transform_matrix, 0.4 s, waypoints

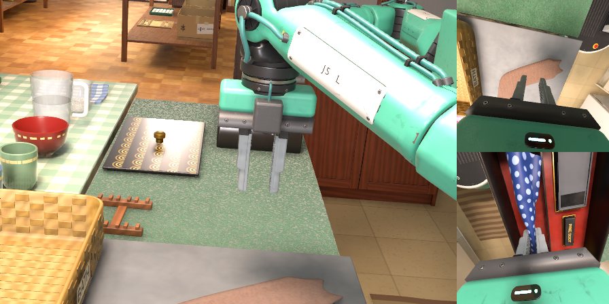R 406 -461 772, 0 0 -100, 100 1 0, 13. L 494 337 913, 0 0 -100, -100 0 0, 28. Base. Camera 550 1092 1229, -2 -94 -35, -100 -1 8
right matrix: -0.007 1.000 -0.004 0.406 1.000 0.007 0.002 -0.461 0.002 -0.004 -1.000 0.772; gripper: 0.013
left matrix: 0.002 -1.000 0.001 0.494 -1.000 -0.002 -0.005 0.337 0.005 -0.001 -1.000 0.913; gripper: 0.028
base: 0.000 0.000 0.000

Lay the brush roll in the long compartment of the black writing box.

right matrix: 0.006 1.000 -0.013 0.406 1.000 -0.005 0.002 -0.460 0.002 -0.013 -1.000 0.751; gripper: 0.012
left matrix: 0.001 -1.000 0.001 0.494 -1.000 -0.001 -0.006 0.337 0.006 -0.001 -1.000 0.913
base: 0.000 0.000 -0.001
